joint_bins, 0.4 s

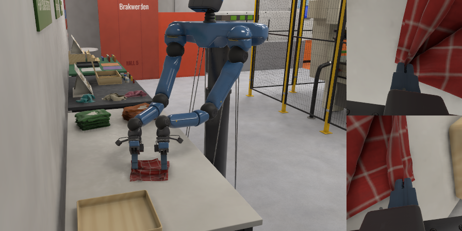R joints -11 34 55 20 -55 -124, 730 -26 48, 49 38 -78, 62 48 63, 2. L joints -18 31 66 -20 -84 -35, 661 106 53, 31 26 -91, -73 -55 -40, 2. Torso joints 684. Base. Camera 1836 961 800, -79 -53 -31, -56 83 0

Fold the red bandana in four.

128 129 124 128 130 127 11 128 129 125 128 130 128 3 128 128 128 128
